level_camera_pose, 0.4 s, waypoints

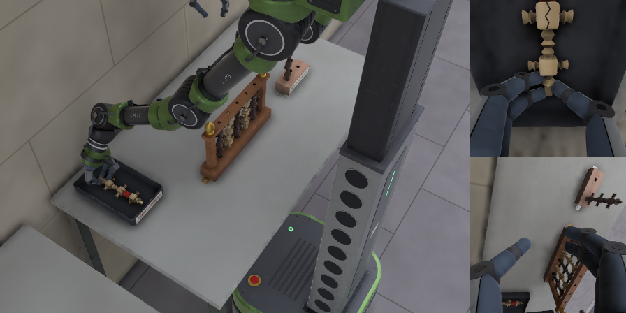R -66 1176 1513, 27 96 -4, 95 -27 -13, 44, tips 0 -31 145, 12 30 146, -12 30 147. L -402 1460 1074, -2 100 1, -64 0 -77, 5, tips 0 12 144, 12 -12 145, -12 -8 144. Base. Camera 1481, 0 78 62, 100 0 0
R484794628527596496595473487044t500500500i500500500m500500500 L399865519498600501436500423005t500500500i500500500m500500500 B500500500

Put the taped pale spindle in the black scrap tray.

R484794628527596496595473487043i500501501 L399865519498600501436500423004t500501500m500499500
